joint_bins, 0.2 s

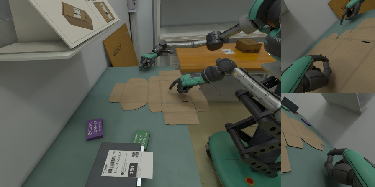R joints 50 36 -26 59 105 -51 -71, 684 -257 798, 35 38 -86, 59 62 51, 0, tips 33 78 95, 29 110 122, 5 40 64, -10 37 58, -22 37 54. L joints 29 33 -42 126 9 -69 38, 489 48 810, 24 -9 -97, -91 32 -26, 0, tips 33 -78 94, 29 -110 121, 5 -40 64, -10 -37 59, -22 -38 55. Torso joints 194. Base. Camera 604 647 1201, 11 -84 -54, -99 -9 -7

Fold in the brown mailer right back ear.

135 120 130 110 133 119 111 0 128 128 128 128 128 128 128 128 128 128 128 128 128 128 128 128 113 112 124 103 126 137 0 128 128 128 128 128 128 128 128 128 128 128 128 128 128 128 128 128 128 128
